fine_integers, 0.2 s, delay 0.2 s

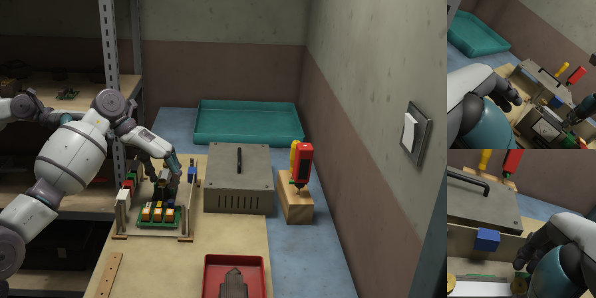R 536 -213 901, 14 -1 -99, 51 -86 8, 41, tips 22 28 153, 34 85 155, 8 93 155. L 417 44 936, 7 -92 -39, -100 -7 0, 105, tips 21 5 153, 30 -121 155, 6 -121 154. Base. Camera 76 -1203 1549, 50 74 -45, 84 -55 3
53641,-21300,90146,29748,8275,2099,4109,2170,2761,15328,3392,8526,15483,819,9293,15503,41719,4402,93564,15624,-14514,10324,10547,2142,496,15313,2993,-12098,15467,571,-12084,15448,0,0,0

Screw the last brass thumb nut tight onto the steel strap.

53625,-21253,90397,27807,14154,2330,3349,2119,3090,15305,3362,8533,15478,919,8493,15503,41653,4347,93593,15626,-14526,10328,10549,2149,455,15317,2992,-12094,15469,572,-12099,15449,0,0,0
